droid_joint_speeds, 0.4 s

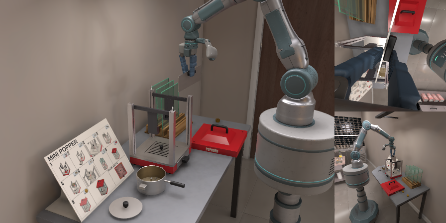R joints -4 23 100 -3 57 -88, 561 29 454, 0 -4 -100, -100 -7 0, 19. Torso joints 310. Base. Camera -417 1404 959, 59 -71 -39, -77 -64 0

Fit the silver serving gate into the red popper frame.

[-0.48, -0.13, 0.19, -0.04, -0.05, 0.19, 0.99, 0.000, 0.000, 0.000, 0.000]
